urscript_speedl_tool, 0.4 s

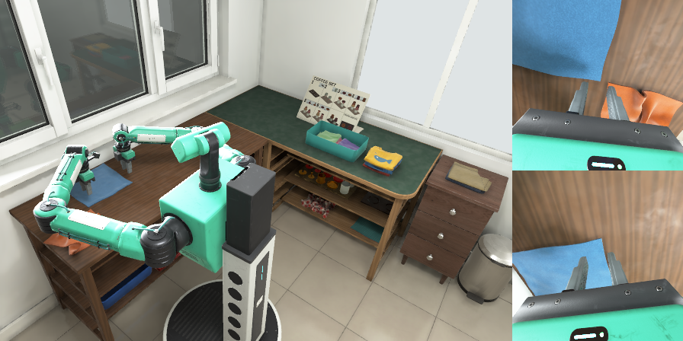R -585 1109 1465, -3 100 2, 78 4 -62, 33. L -719 1110 1292, -3 100 2, 79 4 -61, 31. Base. Camera 1963, 3 60 80, 100 -5 0

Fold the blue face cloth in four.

speedl(in_tool([-0.005, 0.001, 0.013, 0.00, 0.00, 0.00]), a=5) # right
rq_move(178) # right
speedl(in_tool([-0.001, 0.000, 0.013, 0.00, 0.00, 0.00]), a=5) # left
rq_move(182) # left
set_base([0.000, 0.000, 0.000])
